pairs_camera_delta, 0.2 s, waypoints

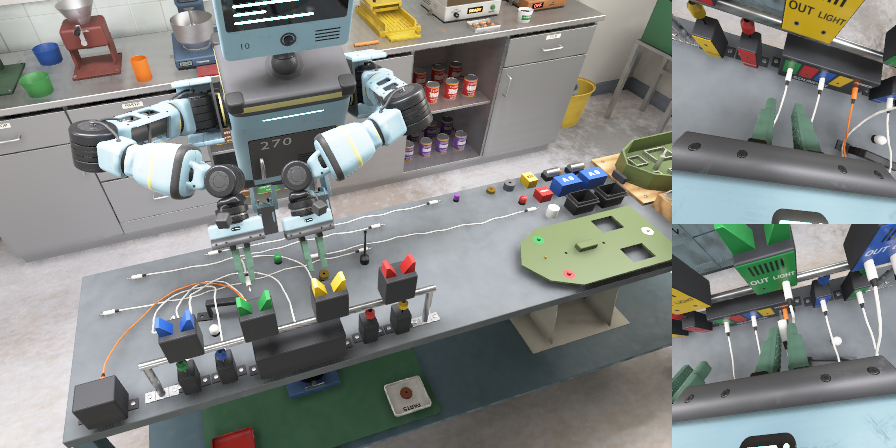R -191 112 993, 20 97 12, -96 22 -20, 10. L -44 93 1070, 22 97 12, -94 24 -23, 21. Base. Camera 952, -3 -72 -69

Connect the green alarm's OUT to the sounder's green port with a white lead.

R: position x=+12 y=+13 z=-2 rotation rx=-0.1 ry=+0.0 rz=+0.0 grip=-10 | L: position x=+4 y=-36 z=-3 rotation rx=+0.0 ry=-5.1 rz=-5.5 | base forward=+0 left=+0 turn_left=+0.0
